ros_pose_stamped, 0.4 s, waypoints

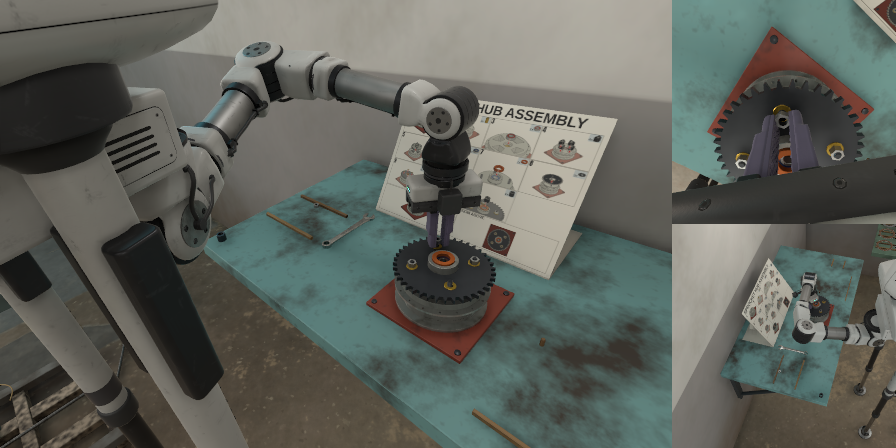R 539 -297 106, 0 1 -100, 53 -85 0, 12. Base. Camera 3 -415 500, 71 44 -55, 47 -88 -9
pose: {position: {x: 0.5392, y: -0.2975, z: 0.1063}, orientation: {x: -0.961, y: -0.277, z: -0.002, w: 0.002}}
gripper: {position: 0.0119}
base: {forward: 0.0000, left: 0.0000, turn_left: 0.000}

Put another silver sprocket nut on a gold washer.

pose: {position: {x: 0.5390, y: -0.2971, z: 0.1021}, orientation: {x: -0.973, y: -0.230, z: 0.001, w: 0.002}}
gripper: {position: 0.0005}
base: {forward: -0.0001, left: 0.0000, turn_left: 0.000}
